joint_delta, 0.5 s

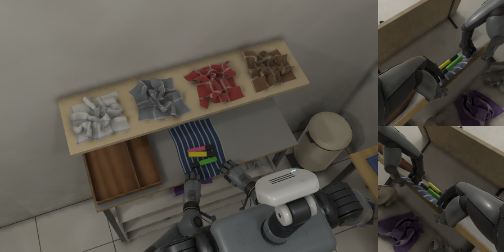R joints -7 41 -52 89 -108 -32 142, 421 -90 1, 59 22 -77, 73 27 63, 24, tips 17 27 123, 25 67 124, 6 68 125, -14 66 121. L joints 5 39 -68 86 -90 -42 131, 427 42 2, 59 -21 -78, -73 26 -63, 24, tips 17 -27 123, 25 -67 124, 6 -67 124, -14 -65 121. Torso joints 706. Base. Camera -73 291 1501, 44 -19 -88, -34 -94 3

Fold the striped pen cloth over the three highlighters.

R500503504509511506489494t501506499i500497500m500498500r500496500 L504507503510508511492492t501493499i500505499m500502499r500505500 B500500500
